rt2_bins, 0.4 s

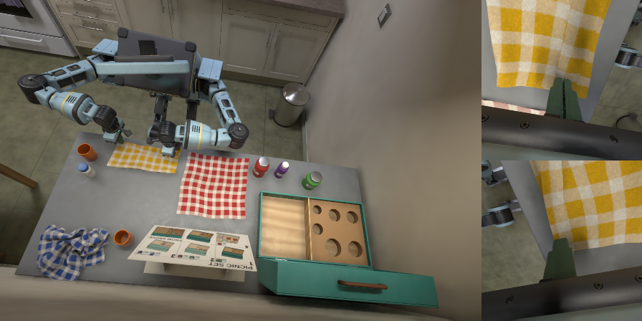R 433 -135 32, 0 0 -100, 100 -1 0, 0. L 453 128 32, 0 0 -100, -100 0 0, 1. Base. Camera 957 390 1111, -44 7 -90, -13 98 13

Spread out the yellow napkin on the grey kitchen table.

0 126 128 131 128 128 128 255 127 128 131 128 128 128 243 128 128 128
